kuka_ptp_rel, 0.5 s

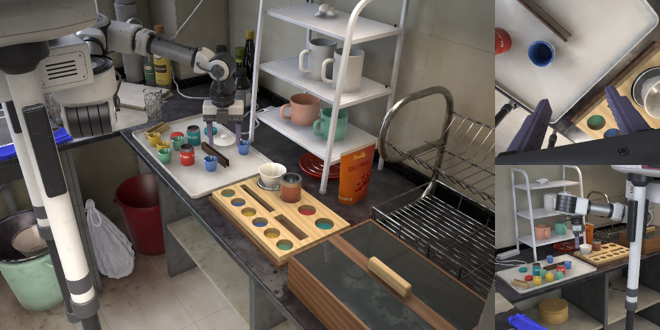R joints -75 103 97 126 -97 -77 -105, 622 86 133, 0 0 -100, 82 -57 0, 67. Torso joints 636. Base. Camera 14 -985 784, 46 72 -51, 84 -54 -1

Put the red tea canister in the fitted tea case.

PTP_REL {A1 -16.20, A2 -0.97, A3 0.79, A4 -0.69, A5 1.20, A6 0.14, A7 18.01}
